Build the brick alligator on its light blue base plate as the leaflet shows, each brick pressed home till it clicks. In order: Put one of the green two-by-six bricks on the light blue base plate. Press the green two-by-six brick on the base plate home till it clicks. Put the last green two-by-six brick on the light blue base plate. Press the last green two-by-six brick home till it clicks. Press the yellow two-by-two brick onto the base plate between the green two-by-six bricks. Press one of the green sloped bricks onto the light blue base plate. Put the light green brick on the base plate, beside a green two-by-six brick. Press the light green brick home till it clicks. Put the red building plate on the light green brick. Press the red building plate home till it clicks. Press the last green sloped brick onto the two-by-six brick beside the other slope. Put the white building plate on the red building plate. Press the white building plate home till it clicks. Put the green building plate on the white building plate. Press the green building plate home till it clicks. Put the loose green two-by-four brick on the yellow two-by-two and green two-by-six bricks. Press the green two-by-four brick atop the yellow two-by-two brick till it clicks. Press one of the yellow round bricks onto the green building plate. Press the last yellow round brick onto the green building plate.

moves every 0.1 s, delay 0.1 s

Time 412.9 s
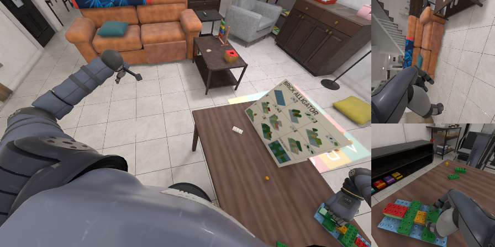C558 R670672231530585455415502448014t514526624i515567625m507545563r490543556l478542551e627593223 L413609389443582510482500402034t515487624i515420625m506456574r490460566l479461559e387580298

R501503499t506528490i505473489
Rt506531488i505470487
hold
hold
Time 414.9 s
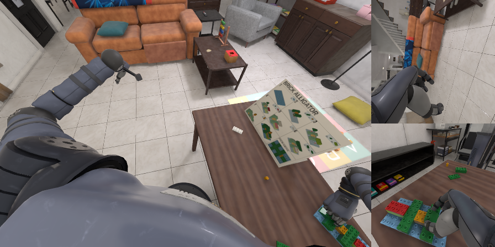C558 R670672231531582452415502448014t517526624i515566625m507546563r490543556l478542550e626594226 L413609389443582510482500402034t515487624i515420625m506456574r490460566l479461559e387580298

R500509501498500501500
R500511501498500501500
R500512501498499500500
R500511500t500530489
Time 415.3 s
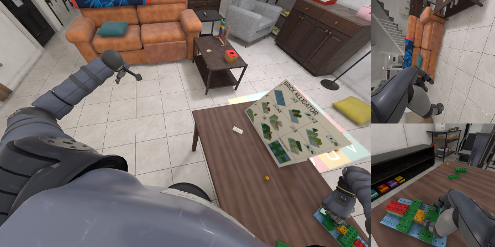C558 R671673231531581450415500448014t519527624i515566625m507546563r490543556l478542550e625595231 L414610389444582510482500402034t515487624i515420625m506456574r490460566l479461559e388580297

R500509499500500501500
hold
hold
R500505499t499524492i504477492
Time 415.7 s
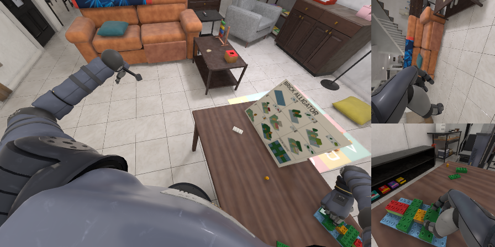C558 R671674231531580449415499447014t519526624i515566625m507546563r490543556l478542550e624596235 L414610389444582510482500402034t515487624i515420625m506456574r490460566l479461559e388580297

R500502500500500500500t499508498i501492498
R500501500t500499500i500501500
R500499500t500498500i500502500
R500495500t500497500i500503500
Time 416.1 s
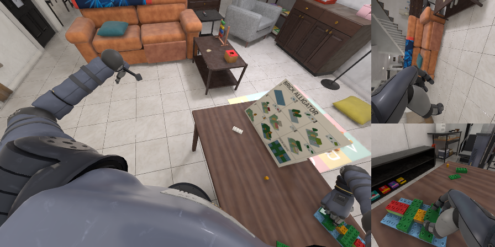C558 R670673231531580448415499447018t519524624i515569625m507546563r490543556l478542550e624595233 L413609389443582510482500402034t515487624i515420625m506456574r490460566l479461559e387580298

R500488499t500496500i500503500
R499479499t498488500i500512500m500499505r500498503l500498503
R500473499t497488500i500512500m500498507r500498506
R500477500m500498507r500499504l501498506e510485484
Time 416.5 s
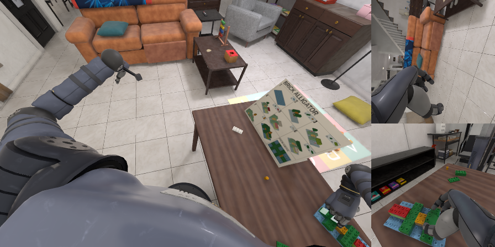C558 R670667231531580449415499447028t518517624i515576625m507545565r490542558l478541552e627593226 L413609389443582510482500402034t515487624i515420625m506456574r490460566l479461559e387580297

R500485500t498497500m499500506r500500503l500499503
R500492500m499500504r500500502
Rm500500503l500500502
Rt499500500r500500502l500500503
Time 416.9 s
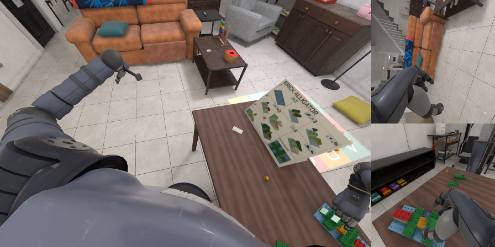C558 R670661231531580449415499447036t516511624i515582625m506544573r490541562l478539556e630588221 L413609389443582510482500402034t515487624i515420625m506456574r490460566l479461559e387580297

Rm500500501r500500502l501500502
Rl501500501
Rt500497501i500504501r500499501l501500501
Rt500490501i500511501r500499501
Rt500483500i500517500r500499501
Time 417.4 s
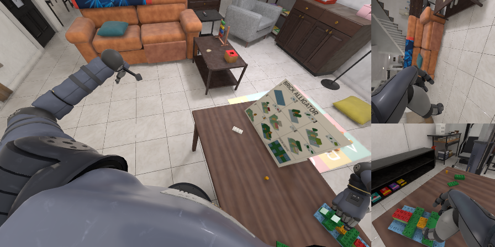C558 R670661231531580448415499447038t515511624i515583625m506544574r490541564l479539559e630588221 L413609389443582510482500402034t515487624i515420625m506456574r490460566l479461559e387580298

Rt500481499i501516499r500500501
Rt500486498i501512498
hold
hold
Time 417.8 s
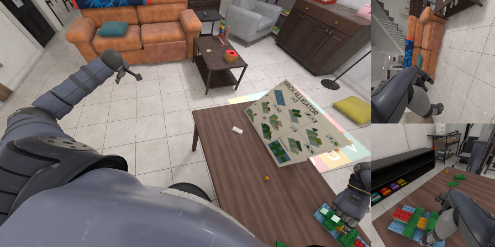C558 R670661231531580449415499447067t515491624i515603625m506544574r490540565l479539559e630588221 L413609389443582510482500402034t515487624i515420625m506456574r490460566l479461559e387580298

hold
Rt500499500
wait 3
R495496501501502499500t500507502i500488502
R489492503501505499500t500512501i500483499
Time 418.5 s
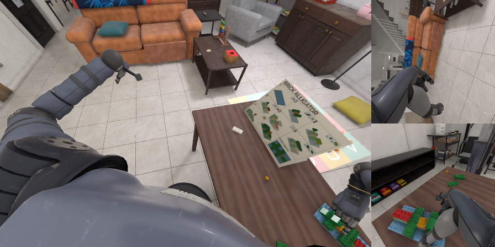C558 R669661231531580449415499447071t515488623i515605624m506544574r490540566l479539559e630588220 L413609389443582510482500402034t515487624i515420625m506456574r490460566l479461559e387580297

R481489506502510498500t500513501i499485497
R473489511503514497500t500511500i499488488e505488485
R469489513504517496500i501488484
R468491515504518496500i501490487
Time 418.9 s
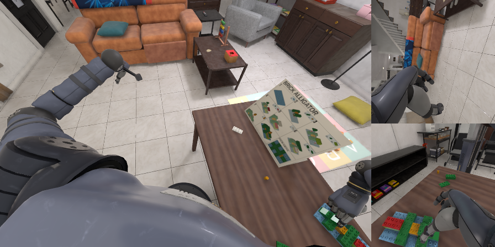C558 R660656235526581447408505462045t515503627i515583617m506544574r490540566l479539559e632584214 L413609389443582510482500402034t515487624i515420625m506456574r490460566l479461559e387580298

R468493516504518496500t500500497i501497493
R468494518504518496500t500504493i500499498
R469495519504519496500t501511486
R470496520505519496500t501511484i500499500
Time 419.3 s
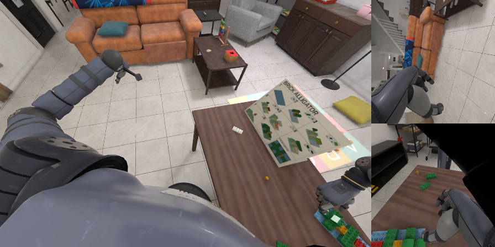C558 R647653241518582446402512485039t515506623i516577607m506544574r490540566l479539559e632583210 L413609389443582510482500402034t515487624i515420625m506456574r490460566l479461559e387580298

R471496520505518496500t500508493i500498500
R472496521504518496500t500504503i501492498m500500498r500500498l500500499
R473497522504518496500t500500498i500500501m500500501r500500501l500499500
R473499523505518496500t500500495m500500501
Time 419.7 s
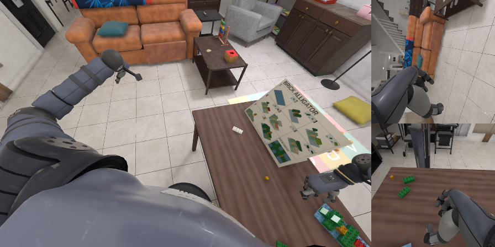C558 R632652251508585448403519516025t516518613i517572606m506544573r490540565l479539559e632582205 L413609389443582510482500402034t515487624i515420625m506456574r490460566l479461559e387580298

R473499524505518496500i499505501m500500501l500500501
R474499525504518496500t499498500i500500499
R476500526504518496500t500500499i500501499
R477500527505517496500
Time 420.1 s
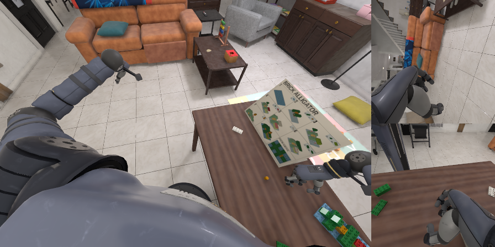C558 R622651261502588452411523539027t516517607i516575607m506544574r490540566l479539560e632582204 L413609389443582510482500402034t515487624i515420625m506456574r490460566l479461559e387580298

R477501528505517496500
R478502529504518496500i500500501
R479502529504518496500
R480502530505518496500
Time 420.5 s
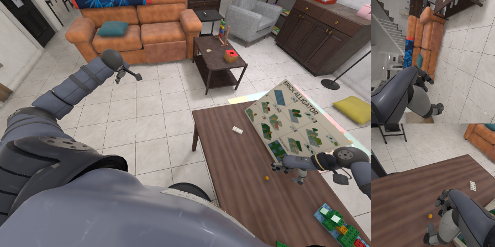C558 R611652273496591458426525563027t516518606i516576607m506544574r490540567l479539560e631585205 L413609389443582510482500402034t515487624i515420625m506456574r490460566l479461559e387580298

R481503530505518496500
R482504531504517496500
R483505531504517496500
R484505532505518495500
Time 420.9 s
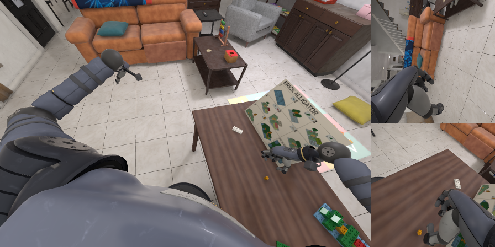C558 R603653287491594466447525581027t516518606i516576608m506544574r490540567l479539560e629589208 L413609389443582510482500402034t515487624i515420625m506456574r490460566l479461559e387580298

R485506533505518495500
R486506533504518496500
R488507533504518496500
R489508534505517495500
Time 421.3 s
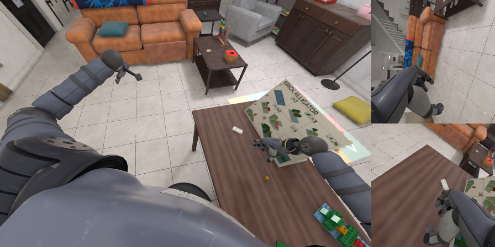C558 R595657304489596476476521595027t516518606i516576608m506544574r490540567l479539560e624599217 L413609389443582510482500402034t515487624i515420625m506456574r490460566l479461559e387580298

R490509534505517495500
R491510534504518495500
R492511534504518495500
R493512534504518495500
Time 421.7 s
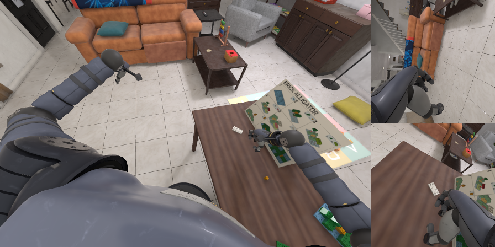C558 R591660317491598484500516599027t516518606i516576608m506544574r490540567l479539560e618606224 L413609389443582510482500402034t515487624i515420625m506456574r490460566l479461559e387580298

R494514535504518496500
R496516535505517496500
R497518536505517495500
R499521536504518495500
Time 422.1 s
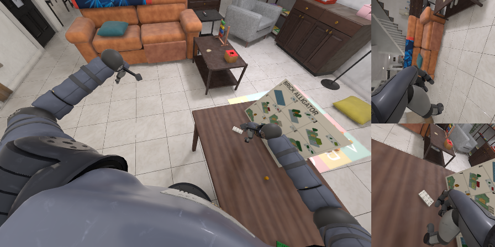C558 R589666333493599492527509596027t516518606i516576608m506544574r490540567l479539560e606613235 L413609389443582510482500402034t515487624i515420625m506456574r490460566l479461559e387580297

R500524533504517495500
R501527528503514496500
R501524519502509497500
R501519509501504498500
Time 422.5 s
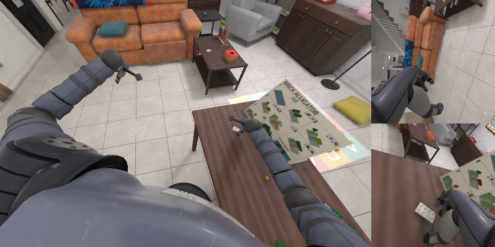C558 R589678349499600499551502586027t516518606i516576608m506544574r490540567l479539560e590617250 L413609389443582510482500402034t515487624i515420625m506456574r490460566l479461559e387580297

R502511502
hold
hold
hold
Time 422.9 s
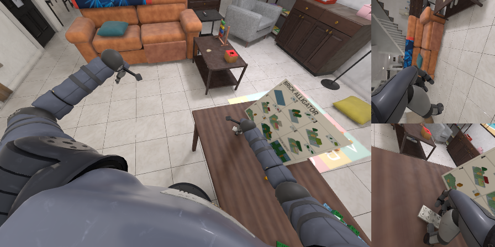C558 R589682350500600499553500585027t516518606i516576608m506544574r490540567l479539560e588618251 L413609389443582510482500402034t515487624i515420625m506456574r490460566l479461559e387580298

R500505500
R500509500500501500500
R500509499
R500507499
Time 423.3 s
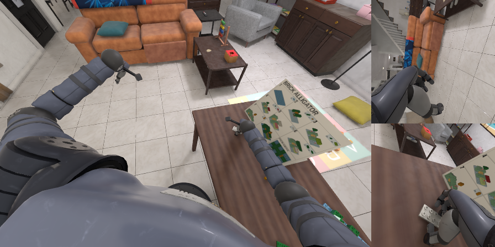C558 R589684350500600500553500585027t516518606i516576608m506544574r490540567l479539560e588618251 L413609389443582510482500402034t515487624i515420625m506456574r490460566l479461559e387580297

R500505500
hold
R500502500
Ri500501500
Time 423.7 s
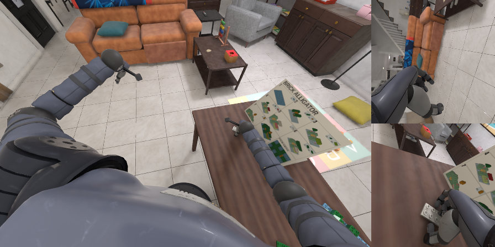C558 R589686350500600500554500584027t516518606i516575607m506544574r490540567l479539560e587618252 L413609389443582510482500402034t515487624i515420625m506456574r490460566l479461559e387580298

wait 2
Rt501505500i501496501
hold
Ri500495500
R500501499500500500500t500502500i500495500
Ri500495500
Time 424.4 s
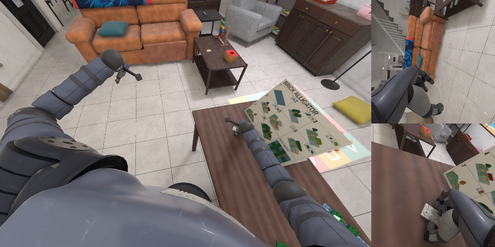C558 R589686350500600500554500584020t517522606i517571607m506544574r490540567l479539560e587618252 L413609389443582510482500402034t515487624i515420625m506456574r490460566l479461559e387580298

R500501499t500499500i501496500
Rt499496500i500496500
Rt500499500i500500501
Rt500503499i500498499m500500499r500500499l500500499
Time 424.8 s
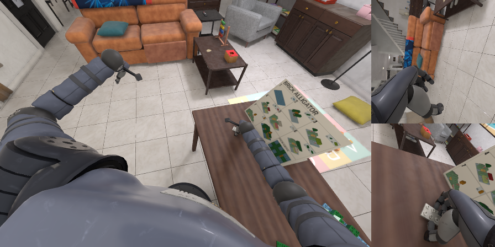C558 R589686350500600500554500584019t516521606i517566607m506544574r490540567l479539560e587618252 L413609389443582510482500402034t515487624i515420625m506456574r490460566l479461559e387580298

Rt501507499i501496499m500500497r500500497l500500497
Rt501508498i501494498l501500497
Rm500500497r500500497
Rt500507499i501493498m500500497r500500497l501501498
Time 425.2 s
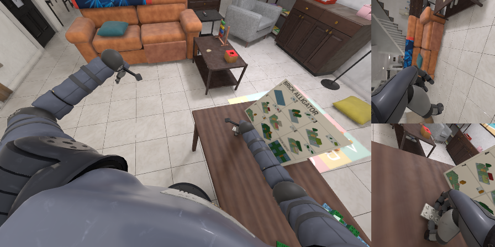C558 R589686350500600500554500584016t517524606i518566607m506544572r491540564l479539557e587618252 L413609389443582510482500402034t515487624i515420625m506456574r490460566l479461559e387580298

Rm500500497l501500498
Rt500506498m500500497r500500497l500500498
Rm500500497r499500497l500500498
hold
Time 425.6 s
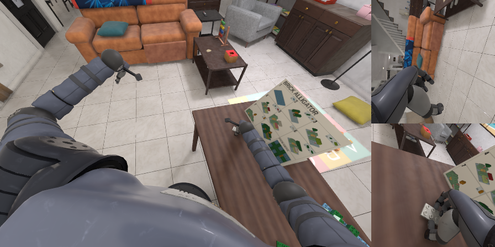C558 R589686350500600500554500584015t517525607i518567608m506544568r491540561l479540555e587618252 L413609389443582510482500402034t515487624i515420625m506456574r490460566l479461559e387580298

Rm500500497r500501497l500501498
hold
hold
R501499501m500501498r499501499l500501499
R501496501
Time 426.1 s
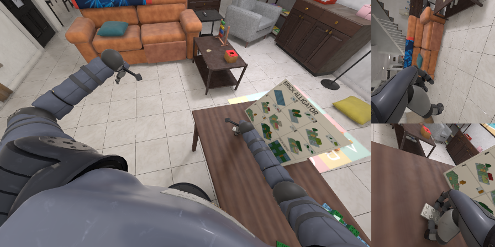C558 R589686350500600500554500584015t517525607i518567608m506544564r490541557l479541552e587618252 L413609389443582510482500402034t515487624i515420625m506456574r490460566l479461559e387580298

R500493501
R500491500r500501499l500501499
R500492499
hold
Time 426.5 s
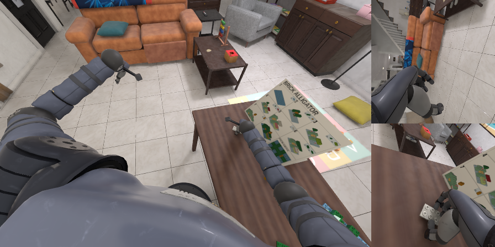C558 R589683350500600500554500584016t517525607i517567608m506545563r490542557l478542552e588618251 L413609389443582510482500402034t515487624i515420625m506456574r490460566l479461559e387580297

hold
hold
R500495500
R501488499501499500500
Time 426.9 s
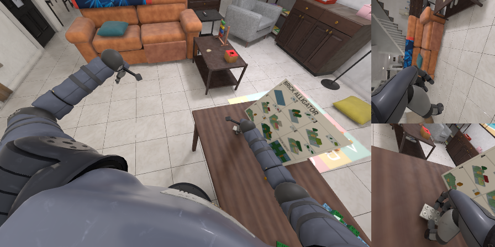C558 R589682350500600500554500584016t517525607i517567608m506545563r490542556l478542551e588618251 L413609389443582510482500402034t515487624i515420625m506456574r490460566l479461559e387580297

R502481495501498500500e513498492
R502477491502497500500e517498487
R504474488504496500500
R506473484505494500500
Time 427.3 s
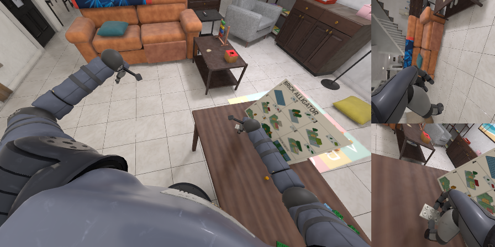C558 R590673348500600503551497586016t517525607i517567608m506545563r490542556l478542551e593617247 L413609389443582510482500402034t515487624i515420625m506456574r490460566l479461559e387580297

R508471480506492500500
R509471476507491500500
R510471473508490500500
R510472472509490500500
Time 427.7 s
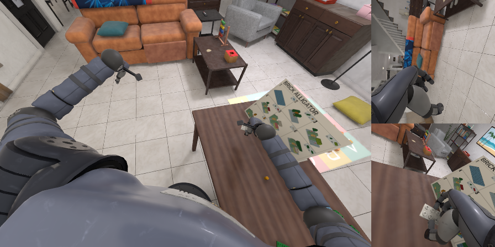C558 R593660339500599513540488591016t517525607i517567608m506545563r490542556l478542551e603616234 L413609389443582510482500402034t515487624i515420625m506456574r490460566l479461559e387580297

R509477474508491500500
R508481478507492500500
R506486483505493500500
R505490487504494500500
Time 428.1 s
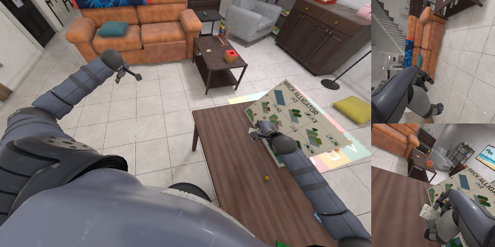C558 R597650328498597525526477594016t517525607i517567608m506545563r490542556l478542551e615609216 L413609389443582510482500402034t515487624i515420625m506456574r490460566l479461559e387580298

R503493491503496500500
R502496494
hold
hold
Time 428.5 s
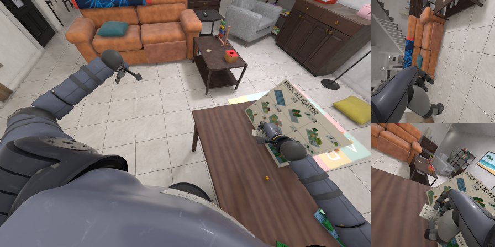C558 R598648325497596527523474594016t517525607i517567608m506545563r490542556l478542551e617607212 L413609389443582510482500402034t515487624i515420625m506456574r490460566l479461559e387580298

hold
B500500497
B500500488
B500500475
R502500499 L502500500 B500500462
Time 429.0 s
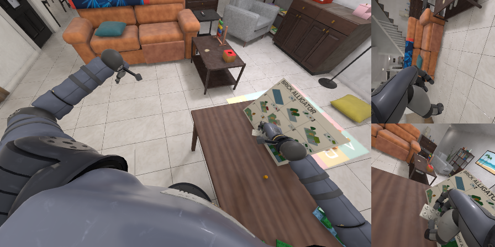C558 R598648325497596527523474594016t517525607i517567608m506545563r490542556l478542551e618607212 L413609389444582510482500402034t515487624i515420625m506456574r490460566l479461559e387580297

B500500452
L502499500 B500500443
R501500499501500500500 L501499500 B500500435
L501500500 B500500429
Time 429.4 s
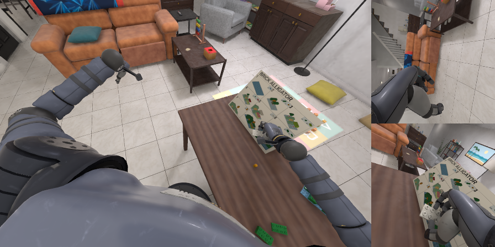C558 R598648325497596528523474594016t517525607i517567608m506545563r490542556l478542551e618606211 L414609389443582510482500402034t515487624i515420625m506456574r490460566l479461559e387581298

L501500500 B500500426
B499500425
B499500426
B500500429
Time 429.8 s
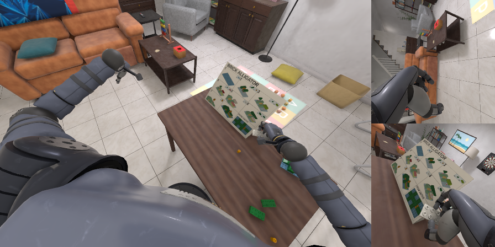C558 R598648325497596528523473594016t517525607i517567608m506545563r490542556l478542551e617606211 L414609389443582510482500402034t515487624i515420625m506456574r490460566l479461559e387581298

B500500434
B500500442
B500500452
R499499500 B500500463
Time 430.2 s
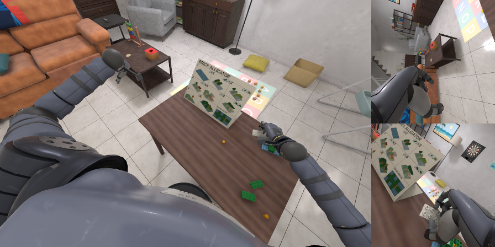C558 R598648325497596528523473594016t517525607i517567608m506545563r490542556l478542551e617606211 L414609389443582510482500402034t515487624i515420625m506456574r490460566l479461559e387581298

L498500499 B499500474
B499500487
R498500501 L497500499
hold
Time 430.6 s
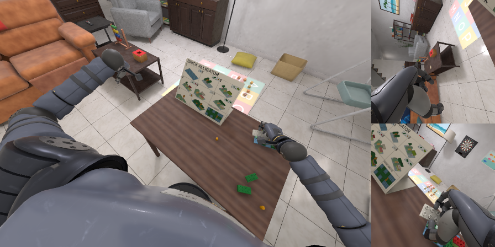C558 R598648325497596528523473594016t517525607i517567608m506545563r490542556l478542551e617607212 L413609389443582510482500402034t515487624i515420625m506456574r490460566l479461559e387580298

hold
hold
hold
R501500500
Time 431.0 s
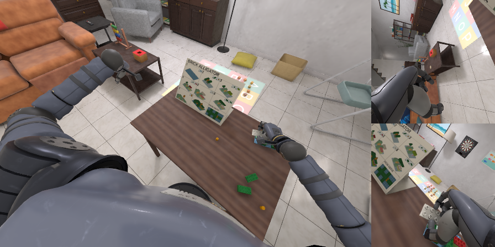C558 R598648325497596528523473594016t517525607i517567608m506545563r490542556l478542551e617607211 L413609389443582510482500402034t515487624i515420625m506456574r490460566l479461559e387580297

R504501500499500500500
R510502500498501501500
R519505500497502501500
R528508500496502501500
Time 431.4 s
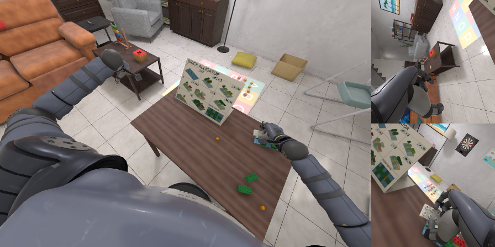C558 R603649325496597525524476594016t517525607i517567608m506545563r490542556l478542551e619605212 L413609389443582510482500402034t515487624i515420625m506456574r490460566l479461559e387580297

R537511499494502502500
R543513500493503503500
R546515500492503503500
R546516500492503502500
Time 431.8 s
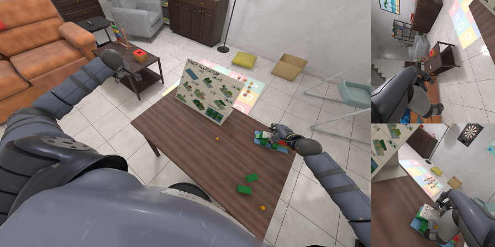C558 R618654325494598517528485595016t517525607i517567608m506545563r490542556l478542551e622601214 L413609389443582510482500402034t515487624i515420625m506456574r490460566l479461559e387580297

R547517500492504502500
R546518500492504502500
R544520500493503502500
R541522500493503502500
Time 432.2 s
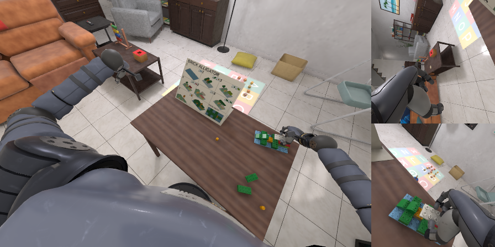C558 R638662325491599505533498594016t517525607i517567608m506545563r490542556l478542551e625597221 L413609389443582510482500402034t515487624i515420625m506456574r490460566l479461559e387580297

R534523500494502502500
R526521500496502501500
R516517499
R507512499499501499500
